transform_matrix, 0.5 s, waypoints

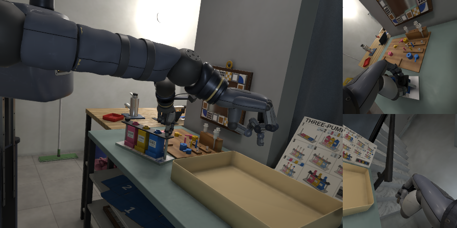R 688 -332 296, 43 1 -90, 90 -1 43, 0, tips 21 44 80, 18 47 124, 6 44 75, -10 40 66, -22 39 60. L 483 194 132, 0 0 -100, -12 -99 0, 30, tips 15 -25 124, 24 -70 126, 6 -70 125, -10 -40 65, -21 -40 57. Base. Camera 508 -893 456, -2 98 -22, 99 5 12
right matrix: 0.002 0.903 0.429 0.688 1.000 -0.006 0.008 -0.332 0.010 0.429 -0.903 0.296; gripper: 0.000; thumb: 0.021 0.044 0.080; index: 0.018 0.047 0.124; middle: 0.006 0.044 0.075; ring: -0.010 0.040 0.066; little: -0.022 0.039 0.060
left matrix: 0.993 -0.121 -0.001 0.483 -0.121 -0.993 0.002 0.194 -0.001 -0.001 -1.000 0.132; gripper: 0.030; thumb: 0.015 -0.025 0.124; index: 0.024 -0.070 0.126; middle: 0.006 -0.070 0.125; ring: -0.010 -0.040 0.065; little: -0.021 -0.040 0.057
base: 0.000 0.000 0.000

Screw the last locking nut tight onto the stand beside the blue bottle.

right matrix: 0.001 0.903 0.429 0.688 1.000 -0.006 0.009 -0.332 0.010 0.429 -0.903 0.296; index: 0.018 0.048 0.125; little: -0.023 0.038 0.060
left matrix: 1.000 0.024 0.001 0.484 0.024 -1.000 0.003 0.195 0.001 -0.003 -1.000 0.132; thumb: 0.015 -0.024 0.124; index: 0.024 -0.069 0.126; middle: 0.006 -0.069 0.125; ring: -0.010 -0.040 0.066; little: -0.021 -0.039 0.060
